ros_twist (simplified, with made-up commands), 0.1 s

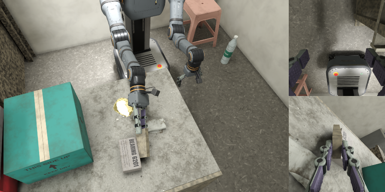R 890 -287 836, 93 -22 -28, 5 -70 71, 17. L 597 97 598, 0 0 -100, 0 -100 0, 106. Camera 1212 -389 1590, -52 18 -84, 32 95 1

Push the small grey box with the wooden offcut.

right_twist: {linear: {x: -0.037, y: -0.043, z: 0.003}, angular: {x: 0.02, y: 0.00, z: -0.14}}
right_gripper: {position: 0.000}
left_twist: {linear: {x: 0.000, y: 0.000, z: 0.000}, angular: {x: 0.00, y: 0.00, z: 0.00}}
left_gripper: {position: 0.106}
